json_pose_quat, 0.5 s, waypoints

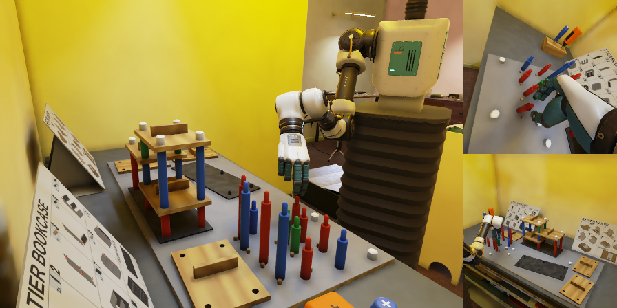R 567 -142 132, 0 0 -100, 84 54 0, 31, tips 15 24 124, 24 70 126, 6 70 125, -10 40 66, -21 39 60. Base. Camera 1281 143 450, -79 -54 -30, -57 82 1
{"arm": {"position": [0.567, -0.142, 0.132], "rotation": [0.000, 0.477, 0.879, 0.001], "gripper": 0.031, "thumb": [0.015, 0.024, 0.124], "index": [0.024, 0.070, 0.126], "middle": [0.006, 0.070, 0.125], "ring": [-0.010, 0.040, 0.066], "little": [-0.021, 0.039, 0.060]}, "base": [0.000, 0.000, 0.000]}

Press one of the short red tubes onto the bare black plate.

{"arm": {"position": [0.566, -0.141, 0.120], "rotation": [-0.001, 0.474, 0.881, 0.001], "gripper": 0.022, "thumb": [0.015, 0.029, 0.123], "index": [0.024, 0.066, 0.125], "middle": [0.006, 0.067, 0.124], "ring": [-0.010, 0.040, 0.065], "little": [-0.021, 0.039, 0.059]}}
